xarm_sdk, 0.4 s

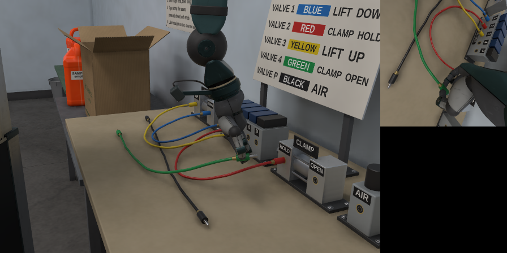R 499 -28 93, 37 -60 -72, 18 80 -57, 1, tips 17 36 105, 19 58 108, 6 45 63. Base. Camera 444 -746 406, -7 95 -32, 100 8 1
arm.set_servo_cartesian([498.9, -28.0, 93.4, -141.3, 23.5, -174.9])
arm.set_gripper_position(6)
arm.move_thumb(17.2, 35.9, 105.1)
arm.move_index(19.2, 57.9, 107.5)
arm.move_middle(6.3, 45.3, 62.5)
base.move(0.0, 0.0, 0.0)

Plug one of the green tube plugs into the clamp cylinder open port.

arm.set_servo_cartesian([584.2, -33.4, 76.9, -135.2, 14.4, -150.4])
arm.set_gripper_position(0)
arm.move_thumb(20.3, 53.8, 95.3)
arm.move_index(22.6, 39.6, 94.7)
arm.move_middle(6.3, 45.2, 62.6)
base.move(0.2, 0.0, 0.0)
